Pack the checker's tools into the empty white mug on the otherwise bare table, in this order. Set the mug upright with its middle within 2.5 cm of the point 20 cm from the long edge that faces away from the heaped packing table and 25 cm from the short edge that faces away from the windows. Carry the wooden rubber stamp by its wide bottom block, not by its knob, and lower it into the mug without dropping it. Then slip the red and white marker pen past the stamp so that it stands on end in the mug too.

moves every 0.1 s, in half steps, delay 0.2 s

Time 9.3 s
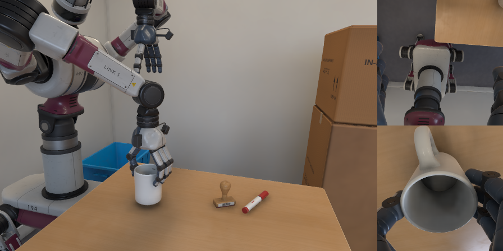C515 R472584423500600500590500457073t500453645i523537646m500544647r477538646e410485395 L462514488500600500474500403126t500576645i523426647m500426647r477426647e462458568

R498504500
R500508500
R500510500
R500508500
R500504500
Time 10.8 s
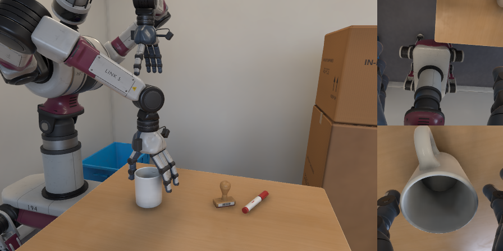C515 R472587423500600500591500457118t500432647i523588640m500567648r477589639e411486395 L462514488500600500474500403126t500576645i523426647m500426647r477426647e462458568

Rt500497499i500504496
R500494500i500507494
R498484500i500504496r500501499e492498495
R502468500
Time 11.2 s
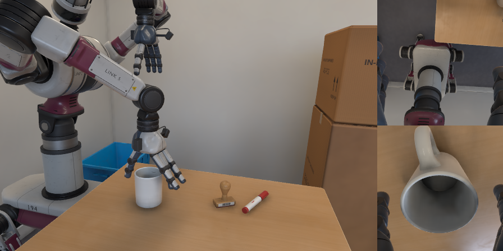C515 R472587423500600500590500457126t500425645i523597634m500573647r477602630e411486395 L462514488500600500474500403126t500576645i523426647m500426647r477426647e462458568

R510454499502504500500i500502498
R524448498504512498500t500509500m500492500
R542456499506520496500t500512500m500488500
R566472497509530491500m500489500
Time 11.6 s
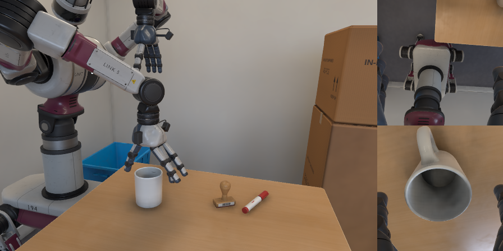C515 R474579423500600501590500455126t500424645i523602630m500573647r477602629e409483395 L462514488500600500474500403126t500576645i523426647m500426647r477426647e462458568

R586492497513540489500t500509499m500490499e531522514
R598504494515546487500t500508499m500489499
R602508496515548485500t500507500m500489500
R602508496513550483500t500506500m500488500
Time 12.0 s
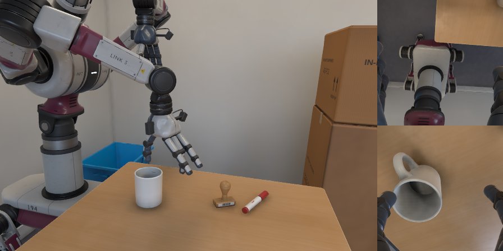C515 R492575422509599509573500432100t500439645i523602629m500557647r477603629e416486398 L462514488500600500474500403126t500576645i523426647m500426647r477426647e462458568

R602510496511550481500t500507500m500487500e545530530
R596510496509546481500t500508500m500495500e543532531
R586510497507540483500t500509500m500495500
R566506499505532486500t500509499m500497500
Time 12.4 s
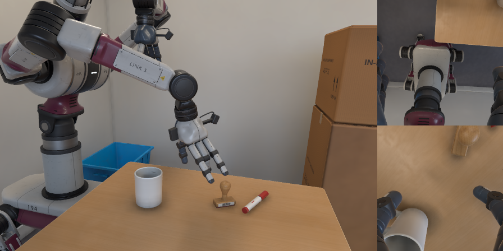C515 R511576422522597512548500412082t500444645i523602629m500544647r477603629e425493405 L462514488500600500474500403126t500576645i523426647m500426647r477426647e462458568

R544504498503522490500t500509499
R524504498502512494500t500499500m500497500
Rt500504500i500497503m500488499r500498502
R502500500t500502500i500501500m500499500r500500499
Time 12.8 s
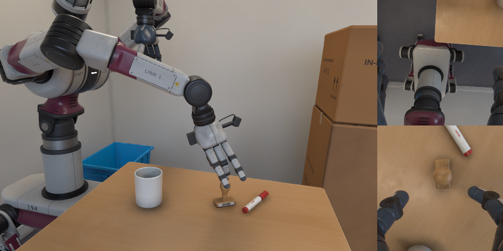C515 R524577422532594510529500404070t500454645i523602629m500541647r477603629e430496410 L461514488500600500474500403126t500576645i523426647m500426647r477426647e462458568

Rt500504500m500502500
Rt500501500i500501499m500503500r500500499
R500506500t500505500m500498500
R500516500
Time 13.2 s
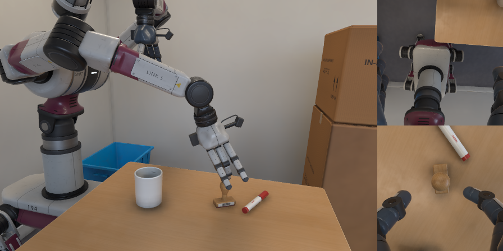C515 R524577422533594509528500404066t500455645i523602630m500539646r477599632e430496410 L462514488500600500474500403126t500576645i523426647m500426647r477426647e462458568

R500532500500498500500t500505500m500495500
R502552500t500505500
R502568502500498500500t500505500
R502574502t500505500
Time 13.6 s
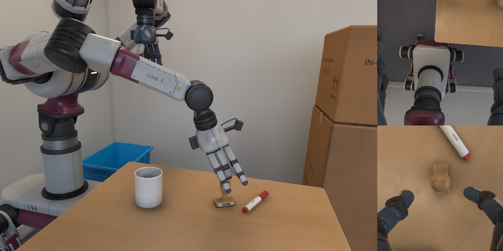C515 R524584422532594510529500404057t500460645i523601631m500534646r477598633e432500411 L461514488500600500474500403126t500576645i523426647m500426647r477426647e462458568

R502566502t500505500m500495500e509548507
R502552500t500505500
R500536500t500505500
R500522502t500502500
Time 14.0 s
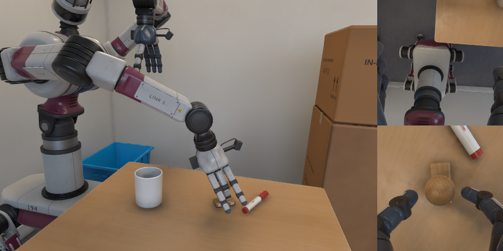C515 R525598422532594510529500404048t500465645i523601631m500531646r477598633e434509413 L462514488500600500474500403126t500576645i523426647m500426647r477426647e461458568

R502512500t500507499i500499500m500489498r500503498
Rt500503499i500501499m500496499r500504496
Rt500508499i500499500m500490498r500502498
Rt500499500i500504496m500505501r500503497
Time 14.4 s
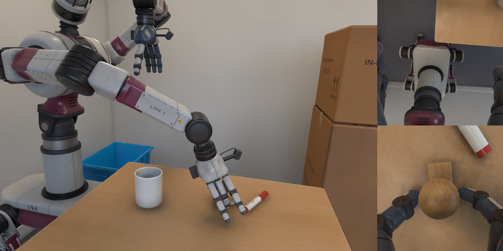C515 R525601422532594510529500404036t500470645i523599633m500524645r477599632e435511413 L462514488500600500474500403126t500576645i523426647m500426647r477426647e461458568

Ri500504496
Ri500507494
Rt500503501i500505496m500497501
Rt500510500
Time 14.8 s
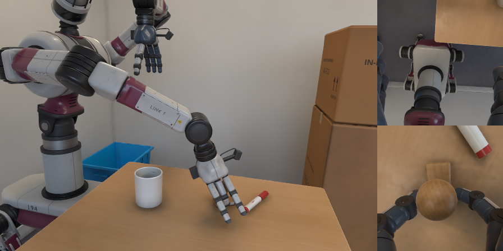C515 R525601422532594510529500404039t500470644i523599633m500527646r477602629e435511413 L462514488500600500474500403126t500576645i523426647m500426647r477426647e461458568

Rt500501500m500498500
Rt500505499i500499501m500492498r500497502
Rt500505500i500500499m500494500r500501500
Rt500504500m500495500
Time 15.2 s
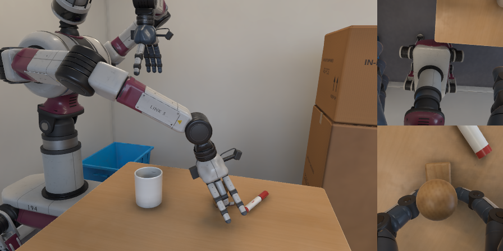C515 R525601422532594510529500404031t500475645i523602630m500524647r477602629e435511413 L462514488500600500474500403126t500576645i523426647m500426647r477426647e461458568

Rt500500501m500499500
Rt500503499i500501499m500494498r500498502
Rt500505498i500498502m500490496r500494505
Ri500495504m500491497r500494505
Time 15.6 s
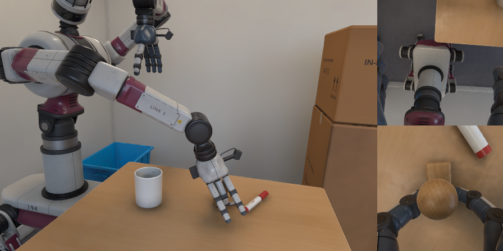C515 R525601422533594510529500404028t500476645i523599633m500521647r477603629e435511413 L462514488500600500474500403126t500576645i523426647m500426647r477426647e461458568

Rt500507498i500494505m500490497r500494505
Ri500494504r500494505
Ri500495503r500494505
Ri500497502r500493505
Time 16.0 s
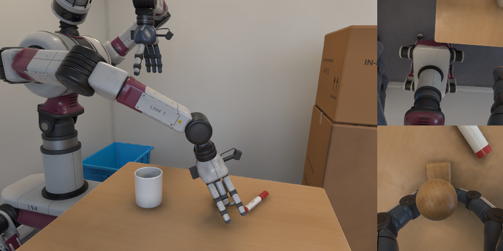C515 R525601422532594510529500404026t500477645i523594637m500520646r477597634e435511413 L462514488500600500474500403126t500576645i523426647m500426647r477426647e461458568

hold
Rt500506499m500491498
R500496500t500504499i500504497m500493498r500498501
R500492500t500503499i500506496m500495499
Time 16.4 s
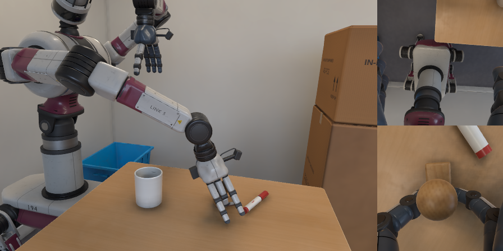C515 R525601422532594510529500404025t500477645i523586642m500520646r477589640e435511413 L462514488500600500474500403126t500576645i523426647m500426647r477426647e461458568

R500482500i500507495m500496499r500501499
R500472500t500502499i500508494
R500458500i500507495m500497499r500504497
R498450500i500507494r500505497
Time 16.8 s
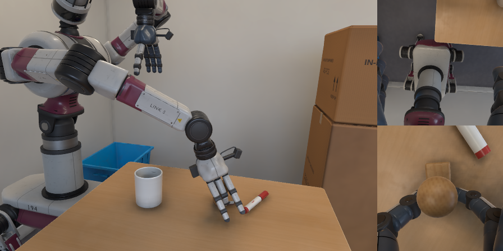C515 R525598422533594510529500404026t500476645i523590639m500521647r477589640e434509413 L462514488500600500474500403126t500576645i523426647m500426647r477426647e461458568

R500440498t500502500i500507494r500506496
R500438500i500506495m500497499
R496434500r500503497e485464487
R492432505r500503498
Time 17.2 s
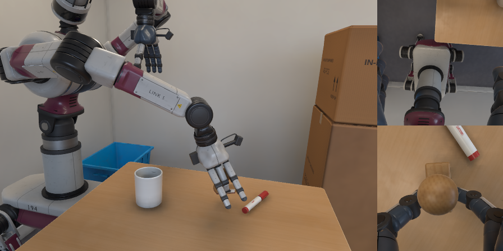C515 R525587422533594510529500404027t500476645i523594637m500521647r477594636e432500411 L462514488500600500474500403126t500576645i523426647m500426647r477426647e461458568

R483424507502500498500i500505496m500498499r500503498
R473418512504500494500
R457424518503500492500r500502498
R444436525503498492500r500502498
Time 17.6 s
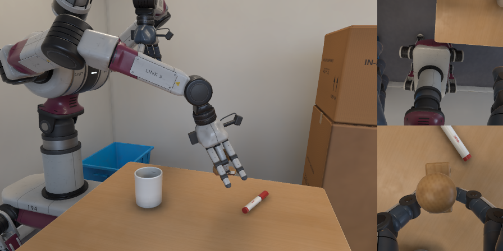C515 R522572423534593510529500404027t500476645i523597634m500521646r477598633e426489407 L462514488500600500474500403126t500576645i523426647m500426647r477426647e462458568

R426456532503498492500i500501499e435446465
R415474537503500492500e431450467
R415488537504500494500e438456475
R425498534504500496500e449466484
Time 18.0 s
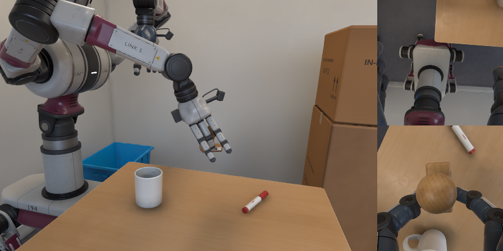C515 R509560429541591512530499404027t500476645i523599632m500521646r477597634e412476400 L462514488500600500474500403126t500576645i523426647m500426647r477426647e462458568

R444500527502500496500e461478487
R463502517e477486494
R483502509
hold
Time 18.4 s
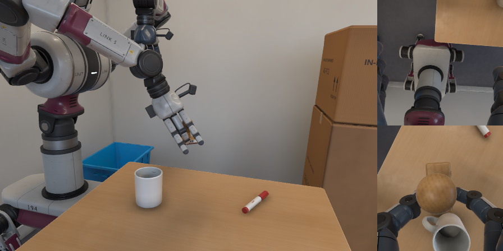C515 R495559435545588513529499404027t500476645i523598633m500521646r477597634e404471398 L461514488500600500474500403126t500576645i523426647m500426647r477426647e462458568

R500500500
hold
hold
hold
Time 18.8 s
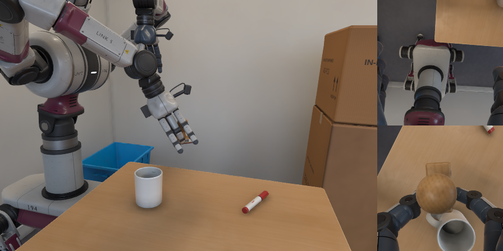C515 R493559436544589513529500404027t500476645i523598633m500521646r477597634e404470398 L462514488500600500474500403126t500576645i523426647m500426647r477426647e462458568

R500500500500500504500
R502500500499500508500
R502500500495500514500
R502498500492500523500
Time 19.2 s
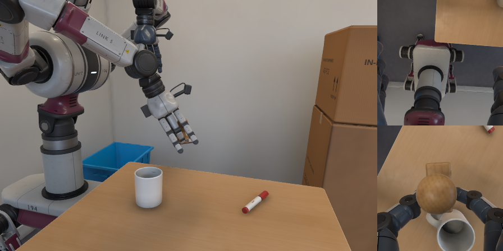C515 R494559436542590513529500404027t500476645i523598633m500521646r477597634e405471398 L462514488500600500474500403126t500576645i523426647m500426647r477426647e461458568

R504498500490500529500
R504498502491500533500
R504500502490500531500
R502498502492500525500
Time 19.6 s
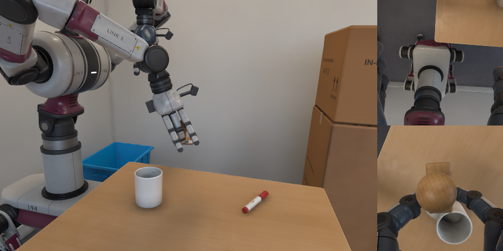C515 R494559436526596508529500404027t500476645i523598633m500521646r477597634e412470404 L461514488500600500474500403126t500576645i523426647m500426647r477426647e461458568

R502498502493500519500
R500500502497500512500
hold
R500500500
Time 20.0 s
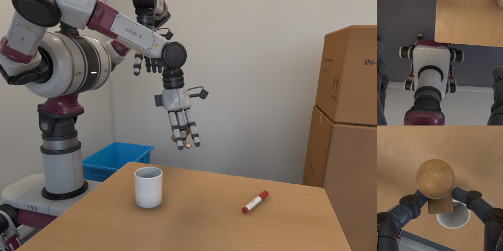C515 R494559436508600503529500404027t500476645i523598633m500521646r477597634e419471410 L462514488500600500474500403126t500576645i523426647m500426647r477426647e461458568

hold
hold
R498500498498500504500t500503499m500495499
R494500495497500508500t500506498i500501499m500490498r500503498
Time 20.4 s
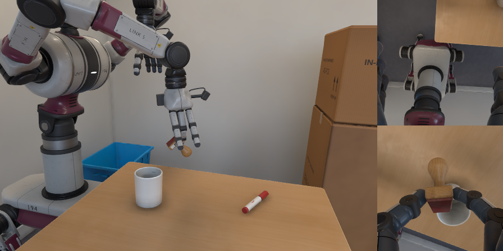C515 R494559436508600503529500404027t500476645i523598633m500521646r477597634e419471410 L462514488500600500474500403126t500576645i523426647m500426647r477426647e461458568

R487500491495500514500t500510496i500498501m500485495r500499500
R483502487494498521500t500511496i500496503m500483494r500496503
R477504484490498527500t500511496i500495504r500494505e521514514
R472504480489500533500i500497502r500493505e528518520
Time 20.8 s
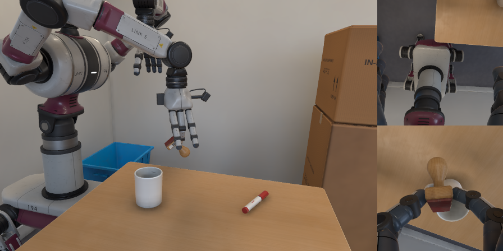C515 R492559435500600500530500404025t500477645i523595636m500520646r477597634e421472412 L462514488500600500474500403126t500576645i523426647m500426647r477426647e461458568

R472502480489500535500i500498501r500493505
R472502482489498535500t500510497r500497502
R472502480489498533500i500497502r500501499
R470504480489500533500i500495503
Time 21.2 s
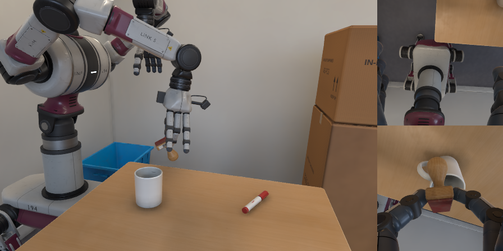C515 R485559430477597492530500405025t500478644i523590639m500520646r477587641e427475417 L462514488500600500474500403126t500576645i523426647m500426647r477426647e461458568

R472508482491500533500
R475514486490498531500
R481526488492498523500
R487540491495500514500i500498501
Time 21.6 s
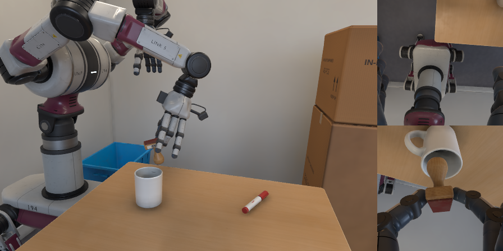C515 R479560426454588486531500405025t500477644i523585642m500520646r477585643e433480422 L462514488500600500474500403126t500576645i523426647m500426647r477426647e461458568

R492550495497500508500
R498554498e512536499
R500550500i500498501r500504497
R500544500
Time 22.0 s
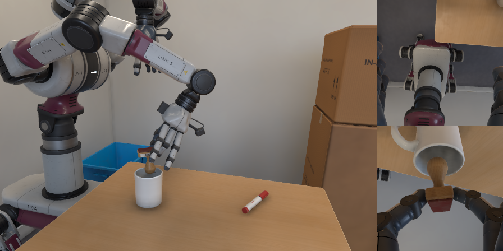C515 R476569424446582482531500405025t500477644i523584643m500520646r477584643e437488424 L462514488500600500474500403126t500576645i523426647m500426647r477426647e461458568

R500532500
R500522500
R500516500i500498501m500483494
R500512500
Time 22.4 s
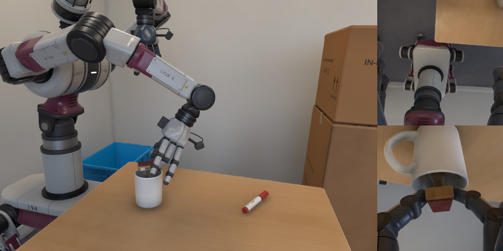C515 R476578424446582482531500405025t500477644i523582644m500520646r477584643e438492424 L462514488500600500474500403126t500576645i523426647m500426647r477426647e461458568

hold
Rt500508498m500487496r500504497
Rt500503499i500501500m500496499r500502499
Rt500499500m500501500r500501500
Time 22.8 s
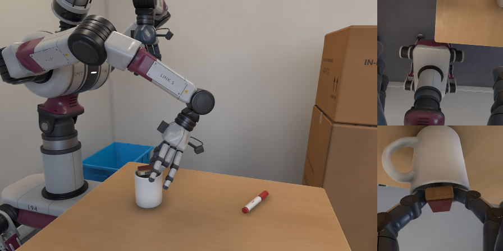C515 R476580424446582482531500405025t500477644i523581644m500520646r477583643e439493424 L462514488500600500474500403126t500576645i523426647m500426647r477426647e461458568

Rt500498500m500502500
Rt500497500m500502500
Rt500498500
Ri500503498m500502500r500503498
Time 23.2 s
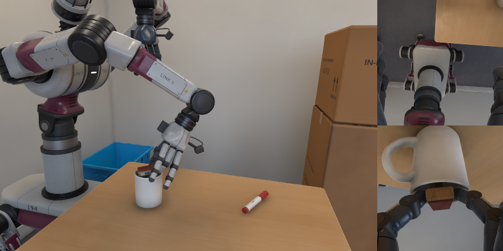C515 R476580424446582482531500405029t500475645i523582644m500522647r477584643e439493424 L462514488500600500474500403126t500576645i523426647m500426647r477426647e461458568

hold
Rt500499500
Rr500501500
Rt500498500r500499501
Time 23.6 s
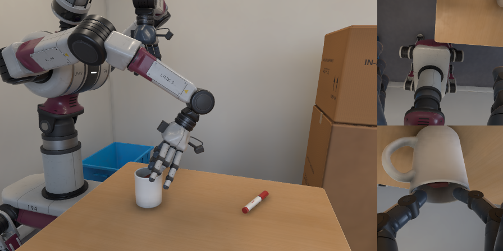C515 R476580424446582482531500405032t500475645i523584643m500524647r477586642e439493424 L462514488500600500474500403126t500576645i523426647m500426647r477426647e461458568

Rr500500501
R500492500
R500484500502500498500r500501499
R500474496504498494500t500499500i500504498r500504497
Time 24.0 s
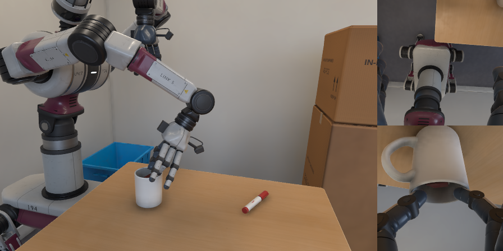C515 R476578424446582482531500405033t500474644i523585642m500524647r477586642e439492424 L462514488500600500474500403126t500576645i523426647m500426647r477426647e462458568

R499466490507496487500t500501500i500510493r500510493
R501462482510494475500i500510493r500510493
R500462478513490465500r500515489e435444435
R498466474517488459500i500506496r500511492
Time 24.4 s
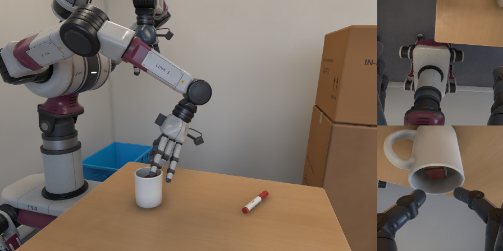C515 R476573422456588484534501406033t500474644i523591639m500524647r477589640e433484419 L462514488500600500474500403126t500576645i523426647m500426647r477426647e462458568

R498470472521488456500t500500501i500506495r500507494
R500474476519488458500i500510491r500505496
R500478480515490465500i500506495r500504496
R501484484512492475500i500506495
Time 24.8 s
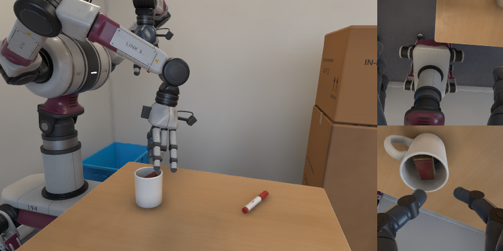C515 R477566417489599495544501410032t500474645i523598633m500524647r477600632e415475403 L461514488500600500474500403126t500576645i523426647m500426647r477426647e462458568

R501490490507496483500r500502498
R500496496503498492500
hold
R500500500
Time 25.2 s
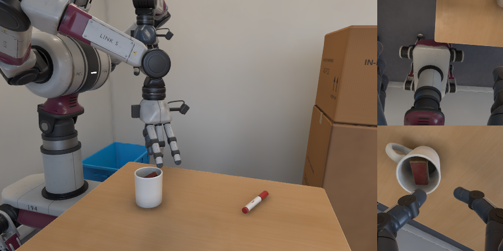C515 R477564415500600500547500412032t500474645i523602629m500524647r477602629e406474397 L462514488500600500474500403126t500576645i523426647m500426647r477426647e462458568

hold
Rt500499500
Rt500493502m500507502
Rt500477505m500523504
Rt500461502m500539502
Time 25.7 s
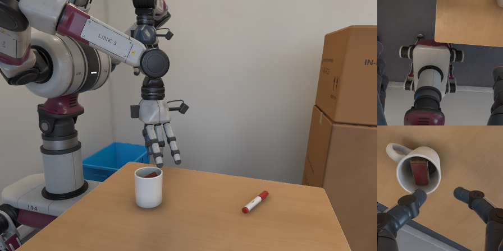C515 R477564415500600500547500412035t500473646i523602629m500525647r477603629e406474397 L462514488500600500474500403126t500576645i523426647m500426647r477426647e462458568

Rt500460499m500542498
Rt500468495
Rt500480495m500515496
hold
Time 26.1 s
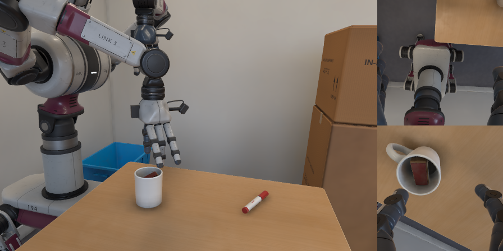C515 R477564415500600500547500412108t500438649i523602629m500565650r477603629e406474397 L462514488500600500474500403126t500576645i523426647m500426647r477426647e462458568

hold
R500498498t500498499
L500504500
R500498500e498508494 L502512500e510514497
